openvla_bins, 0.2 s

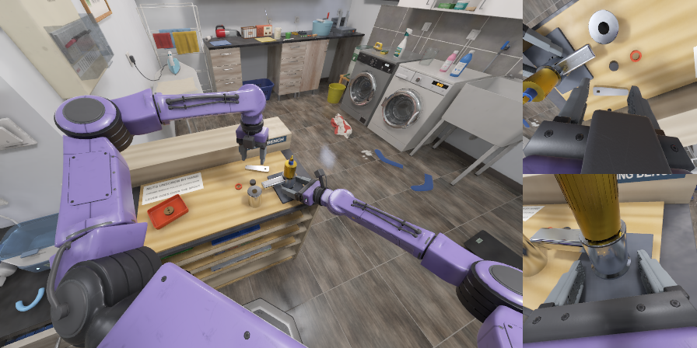R 127 45 727, -63 -23 74, 73 -51 46, 78. L -29 -58 629, 0 67 74, -96 -21 19, 59. Base. Head 26 48. Camera 610, 0 -67 -74

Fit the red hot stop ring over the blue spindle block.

128 128 128 128 128 128 212 112 141 141 128 147 148 160 128 128 128 128 128
